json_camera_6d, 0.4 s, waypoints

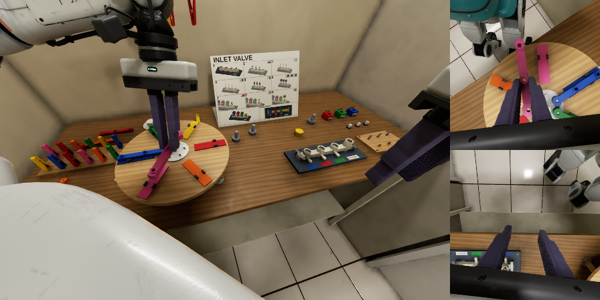R 286 40 256, 0 70 72, -99 8 -8, 50. L -129 -15 348, -6 89 45, -98 -14 15, 15. Base. Head 28 46. Camera 444, 0 -70 -72
{"right": {"position": [0.286, 0.040, 0.256], "rotation": [0.119, 0.711, -0.693, -0.993, 0.083, -0.084], "gripper": 0.050}, "left": {"position": [-0.129, -0.015, 0.348], "rotation": [-0.192, 0.431, -0.881, -0.980, -0.136, 0.147], "gripper": 0.015}, "base": [0.000, 0.000, 0.000], "head": [0.489, 0.801]}

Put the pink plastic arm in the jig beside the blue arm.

{"right": {"position": [0.286, 0.040, 0.256], "rotation": [0.119, 0.710, -0.694, -0.993, 0.086, -0.082], "gripper": 0.050}, "left": {"position": [-0.177, 0.018, 0.382], "rotation": [-0.256, 0.412, -0.875, -0.962, -0.195, 0.190], "gripper": 0.000}, "base": [0.000, 0.000, 0.000], "head": [0.489, 0.802]}
